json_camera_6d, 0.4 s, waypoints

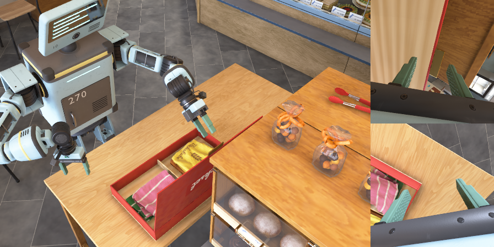R -454 201 1512, 10 78 61, -99 2 14, 88. L 89 32 1386, 54 84 0, 40 -26 -88, 58. Base. Camera 1433, -2 -72 -69
{"right": {"position": [-0.454, 0.201, 1.512], "rotation": [-0.099, 0.620, -0.779, -0.990, 0.020, 0.142], "gripper": 0.088}, "left": {"position": [0.089, 0.032, 1.386], "rotation": [0.738, -0.477, 0.477, 0.401, -0.259, -0.879], "gripper": 0.058}, "base": [0.000, 0.000, 0.000]}

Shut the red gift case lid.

{"right": {"position": [-0.454, 0.201, 1.512], "rotation": [-0.100, 0.620, -0.778, -0.989, 0.020, 0.143], "gripper": 0.088}, "left": {"position": [0.094, 0.046, 1.383], "rotation": [0.734, -0.485, 0.476, 0.397, -0.263, -0.879], "gripper": 0.064}, "base": [0.000, 0.000, 0.000]}
